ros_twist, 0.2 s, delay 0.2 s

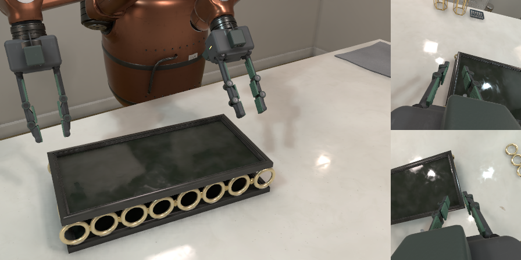R 659 -548 162, 38 -5 -92, -14 -99 0, 42. L 792 -141 161, 69 -10 -71, -15 -99 -1, 42. Camera 1402 -659 582, -73 45 -52, 52 85 0

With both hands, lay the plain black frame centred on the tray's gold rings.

right_twist: {linear: {x: -0.042, y: 0.021, z: 0.030}, angular: {x: 0.00, y: 0.00, z: 0.00}}
right_gripper: {position: 0.042}
left_twist: {linear: {x: -0.042, y: 0.023, z: 0.026}, angular: {x: 0.00, y: 0.00, z: 0.00}}
left_gripper: {position: 0.042}
